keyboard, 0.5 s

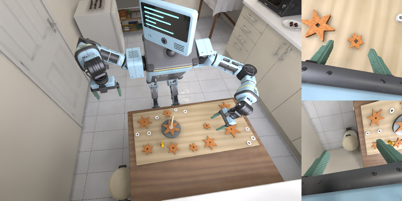R -259 617 475, 0 100 0, 99 0 14, 110. L 406 926 441, -58 81 -7, -14 -1 99, 82. Base. Camera 1769, -4 82 57, 100 5 0

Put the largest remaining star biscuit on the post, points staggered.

L> d116 f11 s11 e11 l4
